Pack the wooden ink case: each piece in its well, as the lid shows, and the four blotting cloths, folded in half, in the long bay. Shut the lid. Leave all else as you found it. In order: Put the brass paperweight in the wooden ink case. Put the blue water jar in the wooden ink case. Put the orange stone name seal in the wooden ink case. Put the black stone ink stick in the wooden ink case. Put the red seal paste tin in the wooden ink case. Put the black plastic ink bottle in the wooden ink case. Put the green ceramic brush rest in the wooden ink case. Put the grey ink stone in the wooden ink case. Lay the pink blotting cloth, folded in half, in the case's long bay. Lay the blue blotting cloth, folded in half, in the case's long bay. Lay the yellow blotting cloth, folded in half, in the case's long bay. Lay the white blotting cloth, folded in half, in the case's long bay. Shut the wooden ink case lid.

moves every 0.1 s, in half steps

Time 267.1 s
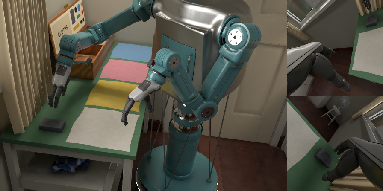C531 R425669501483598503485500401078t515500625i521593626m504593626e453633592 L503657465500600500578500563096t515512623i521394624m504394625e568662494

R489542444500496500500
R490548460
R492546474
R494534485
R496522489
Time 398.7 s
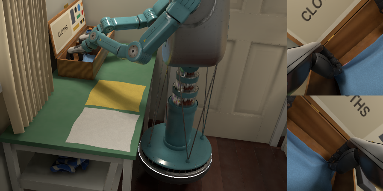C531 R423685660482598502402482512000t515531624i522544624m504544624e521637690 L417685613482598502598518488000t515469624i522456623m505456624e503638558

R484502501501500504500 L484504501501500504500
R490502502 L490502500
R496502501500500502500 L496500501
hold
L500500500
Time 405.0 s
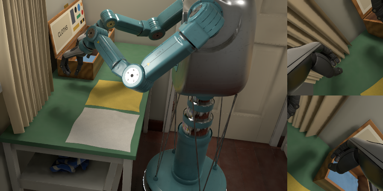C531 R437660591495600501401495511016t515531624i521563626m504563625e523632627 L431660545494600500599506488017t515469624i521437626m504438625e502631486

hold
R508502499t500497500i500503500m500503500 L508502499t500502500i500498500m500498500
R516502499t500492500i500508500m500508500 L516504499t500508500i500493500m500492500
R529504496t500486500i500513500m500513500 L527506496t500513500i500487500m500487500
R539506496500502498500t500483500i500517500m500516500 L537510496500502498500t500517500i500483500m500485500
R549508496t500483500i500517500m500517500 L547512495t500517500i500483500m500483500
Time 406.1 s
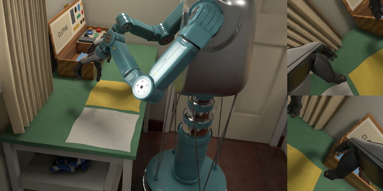C531 R458663590497600500401497514064t515508624i521586626m504586625e536640631 L451664543497600500599503487063t515493625i522414626m504414625e513639479

R556516495501502496500 L556518495
R553522496e534512513 L552522494498502498500e525512480
R549528496 L547528495498502498500
R545534495 L545532495
R541540494 L545536495
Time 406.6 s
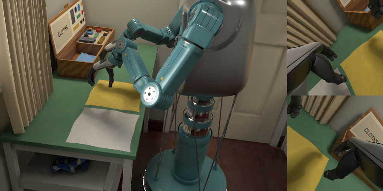C531 R472669589499600501401499515064t515507624i521586626m504586625e546644634 L464671541499600500599501485063t515493625i522414626m504414625e521643474

R539544494 L543540495
R539546496 L541542496
R537548496 L537544496
R533550495 L533546495
R527552496 L525546496
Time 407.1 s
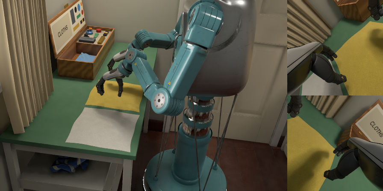C531 R481680587499600500401499514064t515507624i521586626m504586625e557647635 L474681540499600500599501485063t515493625i522414626m504414625e530646471

R516548499 L514544498
R506540501 L506540499
R500528500 L500528500
R500518500 L500518500
R500508500 Le496498497
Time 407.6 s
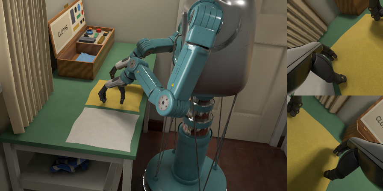C531 R484691587499600501401499514064t515507624i521586626m504586625e561647635 L477691540499600500599501485063t515493625i522414626m504414625e534647470

hold
L500500500
hold
R500500500
R500504500 L500506500
R500512500 L500512500
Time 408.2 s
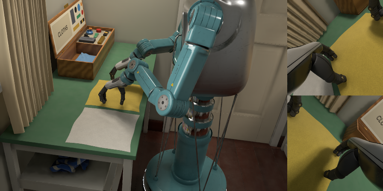C531 R484692587499600501401499514064t515507624i521586626m504586625e561647635 L477692540499600500599501485063t515493625i522414626m504414625e533647470

R500516500 L500514500
R500512500 L500512500
R500508500 L500510500
R500510500
R500508500 L500508498t501499500
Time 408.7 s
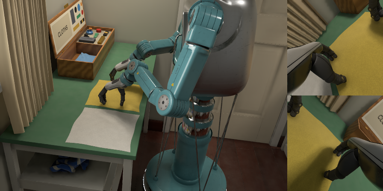C531 R484693587499600500401499515064t515507624i521586626m504586625e561648635 L477693540499600500599501485064t514493624i522414626m504414625e534647470

Rt501501501 L502506498
R502506500 Lm500499501
hold
Lt502499500
hold
Lm501499500
hold
Rt502501500 L500506500
hold
R500506500500500498500 L500506500
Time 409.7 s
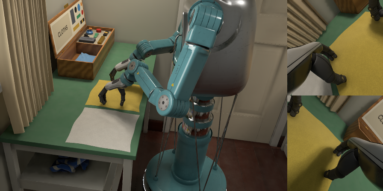C531 R484693587500600500401500514064t515508624i521586626m504586625e561648635 L477693540499600500599501485064t515493624i522414626m504414625e534647470

R500506500498500498500 Lt502498500
Rt502500500
Lm500499501
R500506500500500498500t501500500
R502508500
hold
Rm501500501
Ri500501499 Lm499498500
hold
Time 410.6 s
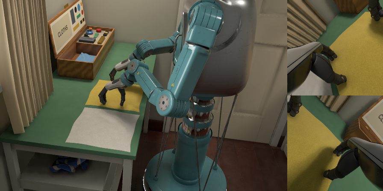C531 R484693587500600500401500514063t516507624i521586626m504586625e561648635 L477693540499600500599501485064t515493624i522414626m504414625e534647470

hold
Rt499505500i500495500m500495500 Lt501493500i500505500m500505500
Ri500493501 Lt500494500
R502506498500500500500
Ri500494500m500500501 Lt500494500i500505500m500505500
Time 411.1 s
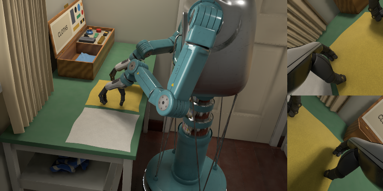C531 R484693587500600500401499515058t515509624i521580626m504583625e561648635 L477693540499600500599501485059t515491624i521419626m504416625e534647470

R502508500t500505500i500495500m500501500 Li500505500m500505500
Rt500505500i500495500 Li500505500m500505500
Ri500495500 Lt500494500i500505500m500505500
R500506502t500505500i500495500 Li500506500m500505500
Ri500494500 L500508498i500506500m500505500
Rt501500500 Lt501494500i500506500m500505500
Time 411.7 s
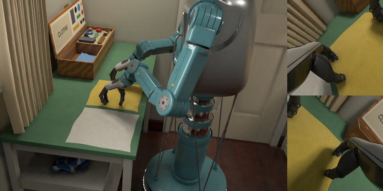C531 R484693587499600500401500515054t515511624i521575626m504585625e561648635 L476693540499600500599501485051t514489624i521425626m504421625e534647470

Rt500499500i500494500 Lt501499500i500507500m500505500
R502508500t500503500i500497499m500499500 L502506498i500502499m500505500
Rt501510500i500494499m500497500 Lm500505500
Rt501516499i500491498m500495500 L504508499m500505500
Rt501517498i500491498 Lm500506500
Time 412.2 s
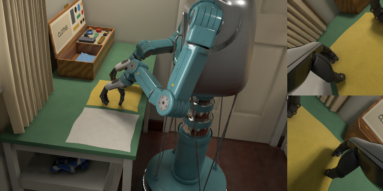C531 R484693587500600500401500515049t515512625i521569625m504584625e561648635 L476693540498600500599502485045t515487624i522428625m504426626e534647470

Rt501516498i500493498m500494499
Rt501514498i500494499m500493499 Lt500495500i499502500m500502499
R502506500t501510498i500495499m500493499 Lt501489499i499505499m500503498
Ri500495500m500494500 Lt501483498i499509498m500505498
Rt501509499i500495500m500495500 Lt501484498i500508498m500505499
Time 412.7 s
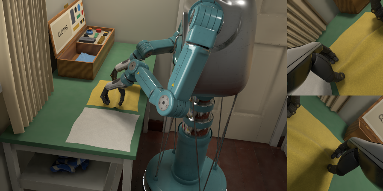C531 R484693587500600500401500515025t516529622i521560623m504577624e561648635 L477693540499600500599501485038t515484624i521432624m504430624e534647470

Rt500506499m500495500 Lt501485498i500506499
R500506500t500506499i500495499m500495500 Lt501486498i500504500m500503500
R500500500t500506499i499495499m500494500 L500500500500500500500t501488498i500504500m500503500
Rt500506499 Lt501489499i500504500m500504500
Rt500505499i500496499m500496499 Lt501493499i500504499m500505499
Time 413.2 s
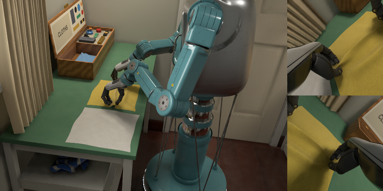C531 R484693587500600500401500515012t516535622i521555623m504571624e561648635 L477693540500600500599500485017t516469622i521440623m504435624e534647470

Rt500504499i500496499m500496499 L500500500t500495500i500504500m500505500
Lt500496499i500504499m500504499
Rt500503500i500497500m500497500 Lt500496499i500504500m500504500
Ri500497500 Lt499508503i500493503m500497502
Rt500504499i500496499m500498500 Lt499504503i500497503m500501502
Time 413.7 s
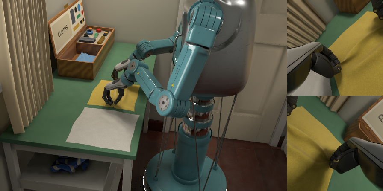C531 R484693587500600500401500515005t516538622i521552623m504566623e561648635 L477693540500600500599500485006t516463622i521444623m504441624e534647470

Rt500505499i500495499m500497500 Lt499502503i500499502m500502502
Lt500497501i500503501m500504501
Rt500505499 Lt500495500i501505500m500505500
R500502500t500505498i499494498m500498500 Lt500494500i500506500m500506500
Lt500494500i500506500m500506500
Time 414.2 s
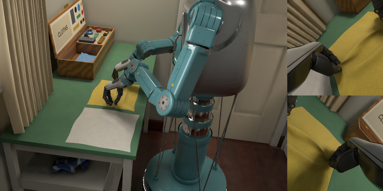C531 R484693587500600500401500515000t516541621i521549623m504562623e561648635 L477693540499600500599501485003t515463624i521446626m504444626e534647470

Rt501504499 Lt500495500i500506499m500504499
Lt500494500i500507498m500501499
Rm500499500 Lt500492499i500506498
Rt501505499i500495498 Lt500492498m501504499
Lt501488495i498510496m501507498
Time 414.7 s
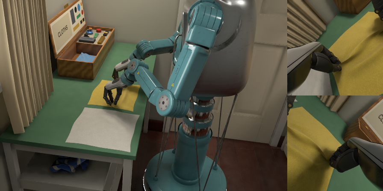C531 R484693587500600500401500515000t515541622i520549623m504561623e561648635 L477693540500600500599500485000t515461626i522447626m504445626e534647470

Lt501483493i498514495m501508497
Ri499494498m500499500
Lt501483494
hold
Rt502505498i500494498m500499500
hold
R500500500t502506498 L500502500
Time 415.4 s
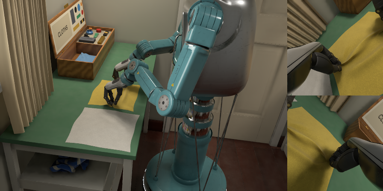C531 R484693587500600500401500515000t514541622i521549624m504559623e561648635 L477693540500600500599500485000t515462625i522449626m505449625e534647470

R500498500 L500500500
R500492500 L500494500
R500486500m500499500 L502486500
R498480500 L500480500
R498476500 L500478500
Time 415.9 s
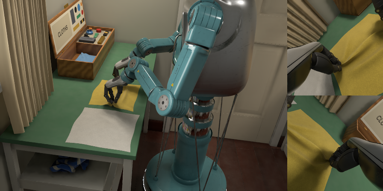C531 R484690587500600500401500515000t514541622i521549624m504558623e561648635 L477690540500600500599500485000t515462625i522449626m505449625e534647470

R500476500i499493497 L500476500
R500482500t501498503i500498501m500499502 L500482500
hold
Rt501500502m500498501
Rt501501500i499504501 L500500500
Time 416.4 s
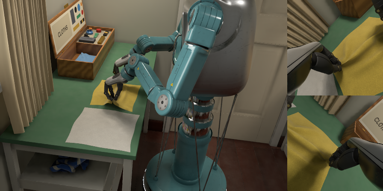C531 R484687587500600500401500515000t514539625i522549625m504557625e560647635 L477687540500600500599500485000t515462625i522449626m505449625e533647470

Rt501493500i500512501m500504500
Rt501487500i500516501m500511500
Rt501482500i500523501m500516500
Rt500483500i500518500m500514500
Rm500510500
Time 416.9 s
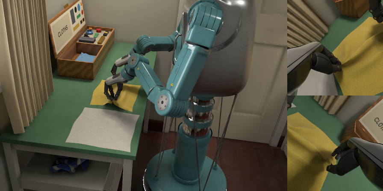C531 R484687587500600500401500515037t515521625i522574626m504572625e560647635 L477686540500600500599500485000t515462625i522449626m505449625e533647470

hold
hold
Rm500501500
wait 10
R500502500
R500506500
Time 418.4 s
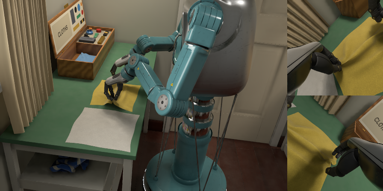C531 R483687587500600500401500515044t515517625i522576626m504576625e560647635 L477686540500600500599500485000t515462625i522449626m505449625e533647470

R498510500
R496514499
R496516499
R496514499
R498512500
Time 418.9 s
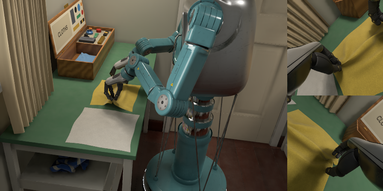C531 R483691587500600500401500515044t515517625i522576626m504576625e560648634 L477686540500600500599500485000t515462625i522449626m505449625e533647470

R498508500
R498504500
hold
R500500500
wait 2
R499500496
R496502489
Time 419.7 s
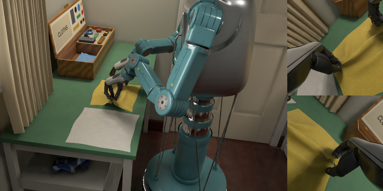C531 R482691587500600500401500515044t515517625i522576626m504576625e560648634 L477686540500600500599500485000t515462625i522449626m505449625e533647470

R496504489
R497506493
R500506498
R500502498
hold
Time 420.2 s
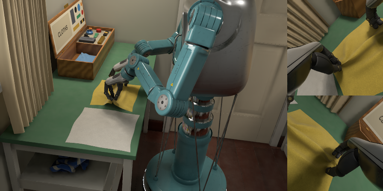C531 R482692585500600500401500515044t515517625i522576626m504576625e560648632 L477686540500600500599500485000t515462625i522449626m505449625e533647470

R500500500
hold
hold
R500504500
hold
R500506500
R500506500
hold
Ri499500499
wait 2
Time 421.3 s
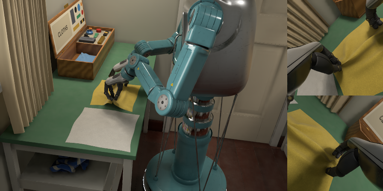C531 R482693585500600500401500515044t515517625i521576625m504576625e560648632 L477687540500600500599500485000t515462625i522449626m505449625e533647470

hold
R500504500t501506500i501496501m500495500
hold
hold
Rt500501500i500494500m500495500
Ri500493499m500495500
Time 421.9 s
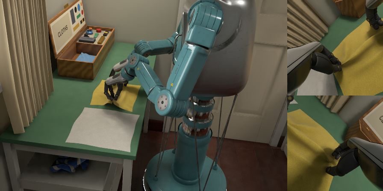C531 R482693585500600500401500515038t515519625i521573626m504571625e560648632 L477686540500600500599500485000t515462625i522449626m505449625e533647470

hold
Ri500494500m500495500
Ri500496500m500495500
Ri500496500m500495500
Ri500494500m500495500
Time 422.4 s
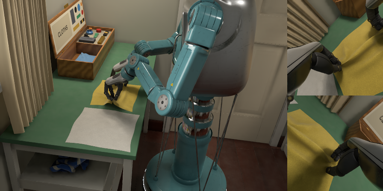C531 R482693585500600500401500515030t515519625i521564625m504563625e560648632 L477686540500600500599500485000t515462625i522449626m505449625e533647470

Rm500495500
Ri500495500m500495500
Ri500493500m500495500
Rm500495500
R504506501m500495500
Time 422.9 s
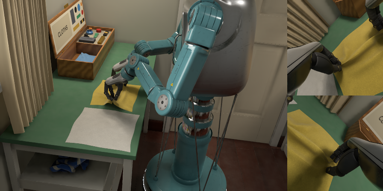C531 R481693585499600500401499515024t515518625i522559627m504556626e560648632 L477686540500600500599500485000t515462625i522449626m505449625e533647470

Ri500498499m500494500
Rm500494500
Rm500494500
Rt500504500i499497499m500498499
Rt501510499i499494499m500497498
Rt501515497i499491497m500496497
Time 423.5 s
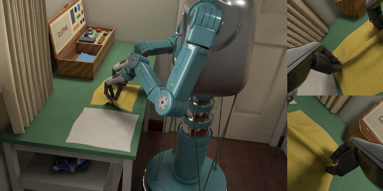C531 R481693585499600500401499515019t515520625i521557626m504552626e560648632 L477687540500600500599500485000t515462625i522449626m505449625e533647470

Rt502518496i499490496m500494497
hold
Rt501510498i500496499
Ri500497500m500497500
Rt500508498i500496499m500496499
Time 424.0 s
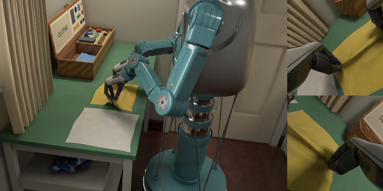C531 R482693585500600500401500515000t516532623i520548623m504547624e560648632 L477686540500600500599500485000t515462625i522449626m505449625e533647470

Ri500495499
Rt501510498i500494499m501495499
hold
Rt501511498i499494498
Rt500513497i499493497
Ri499493497
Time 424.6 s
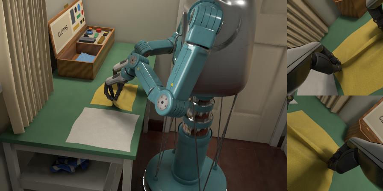C531 R482693585500600500401500515000t516531624i521547624m505546625e560648632 L477686540500600500599500485000t515462625i522449626m505449625e533647470

R502500500 L500496500
R502496500 L500492500
R500486500 L498486500
R500478500 L498482500
R500470500 L500478500
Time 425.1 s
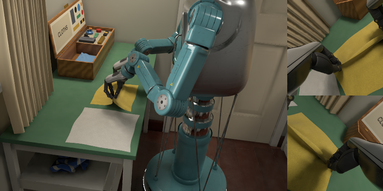C531 R482690585500600500401500515000t516532624i521547624m505546625e560648632 L477683540500600500599500485000t515462625i522449626m505449625e532646470

R500468500500498500500 L500474500500498500500
R500466500 L500472500
R500466502 L500474500
R500466502 L500474500
R500466500 L498472500
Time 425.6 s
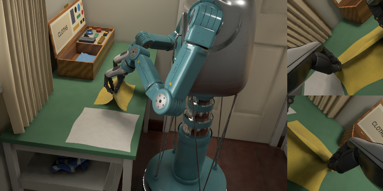C531 R482681585500600500401500514000t516532624i521547624m505546625e558648633 L477676540500600500599500486000t515462625i522449626m505449625e531646471

R500466500 L498472500
R500466500 L498474500500498500500
R500466500500498500500 L498474500
R500466500 L500474500
R500466500e483494503 L500474500
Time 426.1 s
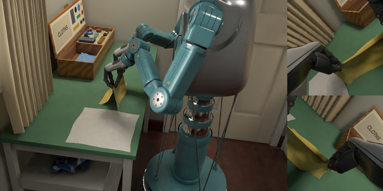C531 R482671585500600500401500513000t516532624i521547624m505546625e555647633 L477669540500600500599500487000t515462625i522449626m505449625e529646473

R500466500 L498472498
R502468500 L498472500500498500500
R500468500 L500474500e483496505
R500472500 L500478500
R500476500 L498482500
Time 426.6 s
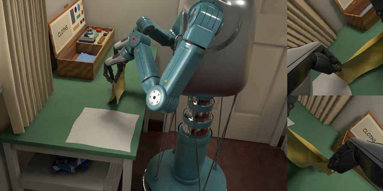C531 R482663585500600500401500513000t516532624i521547624m505546625e551646632 L477663540500600500599500488000t515462625i522449626m505449625e525645474

R500482502500498500500 L498486500
R500488502 L500490500
hold
hold
hold
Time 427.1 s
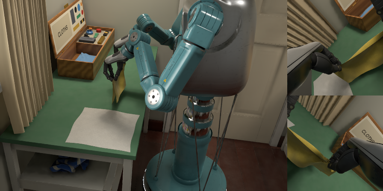C531 R482661585500600500401500512000t516532624i521547624m505546625e550646632 L476661540500600500599500488000t515462625i522449626m505449625e524645475

hold
hold
hold
hold
hold
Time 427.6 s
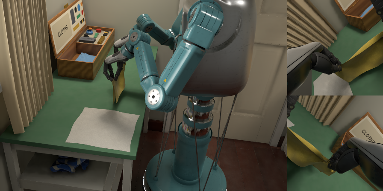C531 R482661585500600500401500512000t516532624i521547624m505546625e550646632 L476661540500600500599500488000t515462625i522449626m505449625e524645475

hold
hold
hold
hold
hold
hold
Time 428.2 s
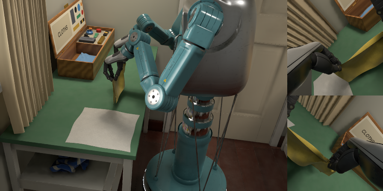C531 R482661585500600500401500512000t516532624i521547624m505546625e550646632 L476661540500600500599500488000t515462625i522449626m505449625e524645475

hold
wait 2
B501497500
B503488500
B506475500
B509463500
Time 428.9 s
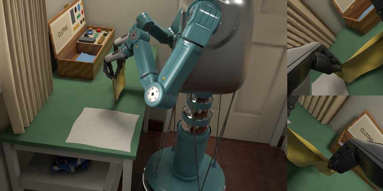C531 R481661593500600500401500512000t516532624i521547624m505546625e549646638 L476661547500600500599500488000t515462625i522449626m505449625e524645480

B511454500
B513447500
B514442500
B515439499
B515440499
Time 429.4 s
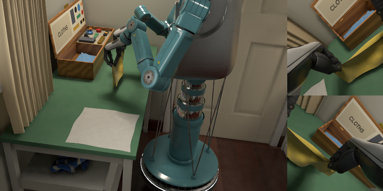C531 R478661625500600500401500512000t516532624i521547624m505546625e546646668 L473661580500600500599500487000t515462625i522449626m505449625e521645511

B514443500
R500500498 B513448500
B511455500
B508465500
B506476500
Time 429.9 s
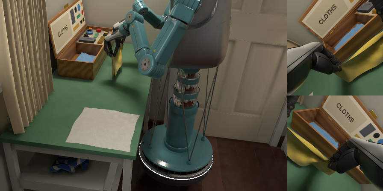C531 R476661651500600500401500512000t516532624i521547624m505546625e544646696 L470661605500600500599500487000t515462625i522449626m505449625e518645539

B503488500
hold
hold
hold
hold
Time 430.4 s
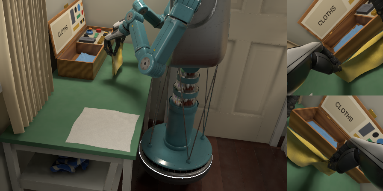C531 R476661652500600500401500512000t516532624i521547624m505546625e543646699 L470661607500600500599500487000t515462625i522449626m505449625e518645541

hold
hold
hold
hold
hold
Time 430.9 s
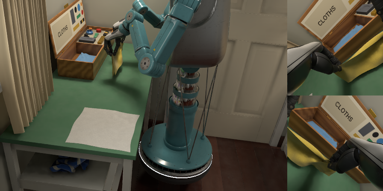C531 R476661652500600500401500512000t516532624i521547624m505546625e543646699 L470661607500600500599500487000t515462625i522449626m505449625e518645542

hold
hold
hold
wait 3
R496498499 L496498499
R492494501 L492494501
